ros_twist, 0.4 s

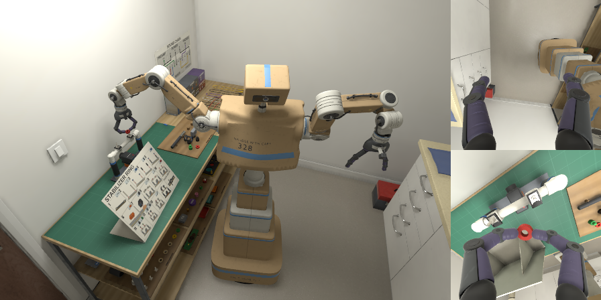R -31 -733 264, 0 0 -100, -72 69 0, 20, tips 0 -20 130, 0 17 131. L 222 454 384, 0 0 -100, 0 -100 0, 126, tips 0 75 146, 0 -74 147. Base. Camera 1108 -45 1164, -76 -9 -65, -12 99 1

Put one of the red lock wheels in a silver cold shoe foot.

right_twist: {linear: {x: 0.041, y: -0.030, z: -0.002}, angular: {x: -0.06, y: -0.11, z: 1.09}}
right_gripper: {position: 0.005}
right_thumb: {thumb_x: 0.000, thumb_y: 0.000, thumb_z: 0.000}
right_index: {index_x: 0.000, index_y: 0.000, index_z: 0.000}
left_twist: {linear: {x: 0.001, y: 0.000, z: 0.000}, angular: {x: 0.00, y: 0.00, z: 0.00}}
left_gripper: {position: 0.126}
left_thumb: {thumb_x: 0.000, thumb_y: 0.000, thumb_z: 0.000}
left_index: {index_x: 0.000, index_y: 0.000, index_z: 0.000}
cmd_vel: {linear: {x: 0.000, y: 0.000}, angular: {z: -0.002}}
